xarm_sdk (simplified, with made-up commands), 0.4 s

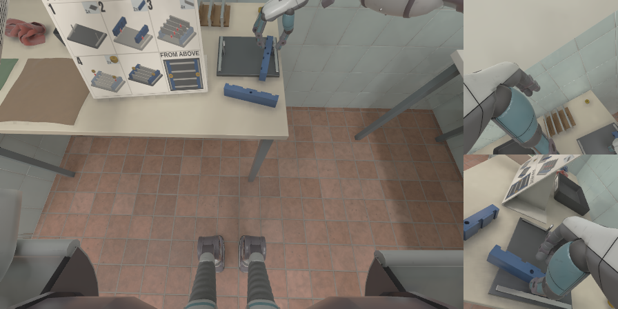R 789 -140 91, -1 0 -100, 20 98 0, 37, tips 21 29 154, 30 87 155, 6 87 155. L 864 0 588, 0 0 -100, -100 0 0, 119, tips 22 14 152, 30 -130 154, 6 -130 154. Base. Head 0 69. Camera 181 0 555, 36 0 -93, 0 -100 0
right.set_servo_cartesian([788.7, -140.1, 90.9, -179.8, -0.7, 168.6])
right.set_gripper_position(267)
right.move_thumb(21.3, 29.0, 153.5)
right.move_index(30.2, 86.6, 154.7)
right.move_middle(5.8, 87.0, 154.8)
left.set_servo_cartesian([863.8, 0.4, 588.3, -179.8, 0.0, -90.1])
left.set_gripper_position(850)
left.move_thumb(21.5, 13.6, 151.9)
left.move_index(29.9, -129.6, 153.6)
left.move_middle(5.8, -130.1, 154.5)
base.move(0.0, 0.0, 0.0)
head.move(0.0, 68.8)

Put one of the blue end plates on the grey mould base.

right.set_servo_cartesian([784.8, -137.2, 66.0, -179.8, -0.2, 168.1])
right.set_gripper_position(269)
right.move_thumb(21.5, 28.6, 153.6)
right.move_index(30.2, 86.1, 154.7)
right.move_middle(5.8, 86.4, 154.7)
left.set_servo_cartesian([864.1, 0.4, 587.7, -179.9, 0.0, -90.0])
base.move(0.0, 0.2, 0.0)
